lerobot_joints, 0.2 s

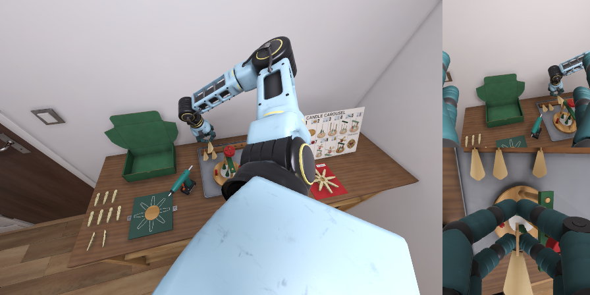R joints -39 110 10 108 -102 71 -7, 385 -493 281, -8 -37 -93, -75 -59 30, 0, tips 19 -6 131, 19 7 131, -19 9 131, -19 -7 131. L joints 72 43 2 124 -79 79 -72, 350 136 829, 47 -88 -7, -88 -48 -1, 112, tips 19 66 131, 19 -66 131, -19 -66 131, -19 66 131. Torso joints 902. Base. Head -63 49. Camera 91 -69 799, 30 -58 -76, -89 -46 0
{"right_j1.pos": -38.8, "right_j2.pos": 110.1, "right_j3.pos": 10.0, "right_j4.pos": 107.8, "right_j5.pos": -101.6, "right_j6.pos": 71.3, "right_j7.pos": -7.5, "right_grip.pos": 0, "right_thumb_x.pos": 18.7, "right_thumb_y.pos": -5.8, "right_thumb_z.pos": 130.9, "right_index_x.pos": 18.6, "right_index_y.pos": 7.0, "right_index_z.pos": 130.8, "right_middle_x.pos": -18.6, "right_middle_y.pos": 9.0, "right_middle_z.pos": 130.9, "right_ring_x.pos": -18.6, "right_ring_y.pos": -6.8, "right_ring_z.pos": 130.7, "left_j1.pos": 72.4, "left_j2.pos": 43.4, "left_j3.pos": 1.7, "left_j4.pos": 124.4, "left_j5.pos": -79.1, "left_j6.pos": 79.4, "left_j7.pos": -71.8, "left_grip.pos": 100, "left_thumb_x.pos": 18.6, "left_thumb_y.pos": 66.1, "left_thumb_z.pos": 131.0, "left_index_x.pos": 18.6, "left_index_y.pos": -66.1, "left_index_z.pos": 131.0, "left_middle_x.pos": -18.6, "left_middle_y.pos": -66.1, "left_middle_z.pos": 131.0, "left_ring_x.pos": -18.6, "left_ring_y.pos": 66.1, "left_ring_z.pos": 131.0, "t1.pos": 901.9, "forward.pos": 0.0, "left.pos": 0.0, "turn_left.pos": 0.0, "pan.pos": -62.5, "tilt.pos": 49.1}

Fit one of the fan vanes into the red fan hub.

{"right_j1.pos": -24.3, "right_j2.pos": 105.3, "right_j3.pos": -4.3, "right_j4.pos": 118.4, "right_j5.pos": -103.8, "right_j6.pos": 81.3, "right_j7.pos": -4.1, "right_grip.pos": 0, "right_thumb_x.pos": 18.7, "right_thumb_y.pos": -3.5, "right_thumb_z.pos": 129.9, "right_index_x.pos": 18.6, "right_index_y.pos": 2.9, "right_index_z.pos": 128.9, "right_middle_x.pos": -18.6, "right_middle_y.pos": 5.4, "right_middle_z.pos": 129.2, "right_ring_x.pos": -18.6, "right_ring_y.pos": -2.6, "right_ring_z.pos": 129.2, "left_j1.pos": 72.6, "left_j2.pos": 43.3, "left_j3.pos": 1.6, "left_j4.pos": 124.2, "left_j5.pos": -79.1, "left_j6.pos": 79.4, "left_j7.pos": -71.8, "left_grip.pos": 100, "left_thumb_x.pos": 18.6, "left_thumb_y.pos": 66.1, "left_thumb_z.pos": 131.0, "left_index_x.pos": 18.6, "left_index_y.pos": -66.2, "left_index_z.pos": 131.0, "left_middle_x.pos": -18.6, "left_middle_y.pos": -66.2, "left_middle_z.pos": 131.0, "left_ring_x.pos": -18.6, "left_ring_y.pos": 66.2, "left_ring_z.pos": 131.0, "t1.pos": 901.5, "forward.pos": 0.0, "left.pos": 0.0, "turn_left.pos": 0.0, "pan.pos": -62.5, "tilt.pos": 49.1}
